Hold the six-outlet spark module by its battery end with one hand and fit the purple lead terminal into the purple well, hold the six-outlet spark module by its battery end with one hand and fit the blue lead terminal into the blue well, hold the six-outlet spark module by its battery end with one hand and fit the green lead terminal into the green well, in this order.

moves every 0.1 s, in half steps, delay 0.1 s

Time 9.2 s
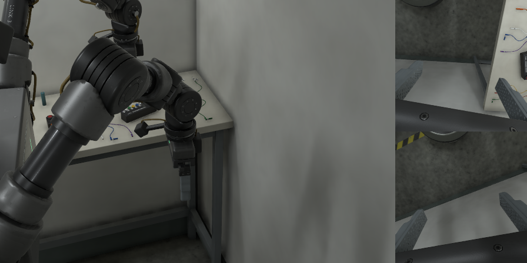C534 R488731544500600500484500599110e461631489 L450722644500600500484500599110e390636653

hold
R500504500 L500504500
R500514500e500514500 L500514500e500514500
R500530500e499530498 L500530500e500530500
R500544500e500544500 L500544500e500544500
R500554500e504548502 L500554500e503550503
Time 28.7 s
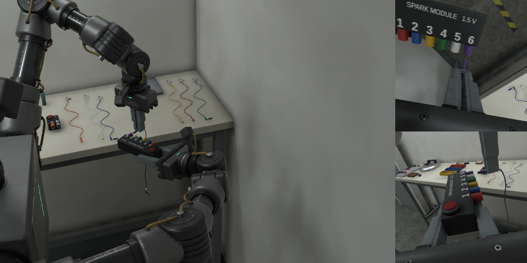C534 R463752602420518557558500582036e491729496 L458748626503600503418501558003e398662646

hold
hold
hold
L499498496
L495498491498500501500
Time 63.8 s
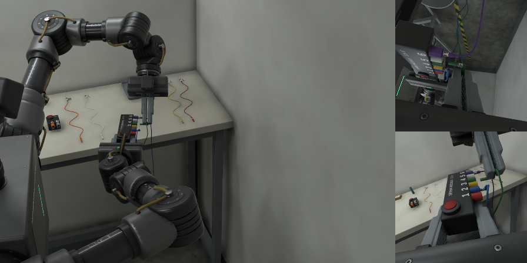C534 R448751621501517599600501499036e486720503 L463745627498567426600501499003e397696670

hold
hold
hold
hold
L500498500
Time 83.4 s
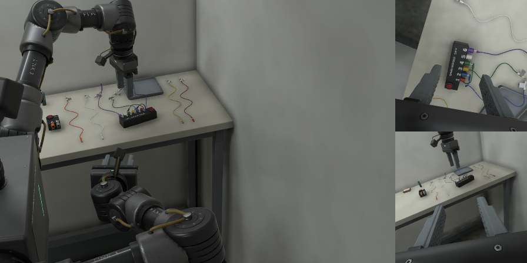C534 R448746589500517599600501500049e496714478 L440766707500600500449500586058e394685665

L500500500
hold
hold
hold
hold
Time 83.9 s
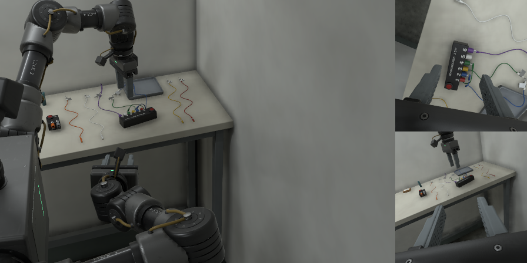C534 R448746589500517599600501500049e496714478 L440766707500600500449500586058e394685665

hold
hold
hold
hold
hold
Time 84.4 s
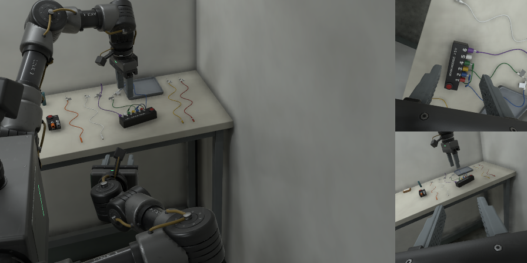C534 R448746589500517599600501500049e496714478 L440766707500600500449500586058e394685665

hold
hold
hold
hold
hold
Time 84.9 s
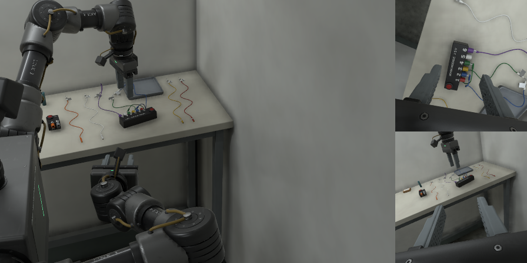C534 R448746589500517599600501500049e496714478 L440766707500600500449500586058e394685665

done
